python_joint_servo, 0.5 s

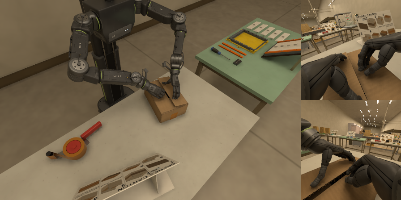R joints 74 46 -102 103 13 -26 117, 566 -68 125, 14 62 -77, 98 0 18, 4, tips 12 31 105, 18 48 105, 4 48 106, -10 48 102, -23 50 92. L joints 82 24 -107 80 81 -22 50, 582 -35 115, -18 -47 -87, -93 37 -1, 81, tips 14 31 89, 18 -110 90, 3 -113 89, -11 -114 86, -26 -105 71. Torso joints 776. Base. Camera 955 -636 893, -40 48 -78, 73 68 4
right.servo_j([1.290, 0.802, -1.782, 1.796, 0.221, -0.449, 2.038])
right.gripper.move(0.004)
right.move_thumb(0.012, 0.031, 0.105)
right.move_index(0.018, 0.048, 0.105)
right.move_middle(0.004, 0.048, 0.106)
right.move_ring(-0.010, 0.048, 0.102)
right.move_little(-0.023, 0.050, 0.092)
left.servo_j([1.427, 0.414, -1.860, 1.391, 1.407, -0.390, 0.870])
left.gripper.move(0.081)
left.move_thumb(0.014, 0.031, 0.089)
left.move_index(0.018, -0.110, 0.090)
left.move_middle(0.003, -0.113, 0.089)
left.move_ring(-0.011, -0.114, 0.086)
left.move_little(-0.026, -0.105, 0.071)
torso.move(0.776)
base.move(0.000, 0.000, 0.000)

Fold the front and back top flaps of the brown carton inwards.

right.servo_j([1.339, 0.853, -1.803, 1.847, 0.274, -0.439, 2.014])
right.move_thumb(0.013, 0.031, 0.105)
right.move_index(0.018, 0.047, 0.105)
right.move_ring(-0.013, 0.061, 0.106)
left.servo_j([1.444, 0.440, -1.839, 1.396, 1.504, -0.427, 0.774])
left.move_thumb(0.013, 0.031, 0.089)
left.move_index(0.019, -0.110, 0.090)
left.move_middle(0.004, -0.108, 0.093)
left.move_ring(-0.011, -0.109, 0.090)
left.move_little(-0.026, -0.105, 0.070)
base.move(0.000, 0.000, 0.001)
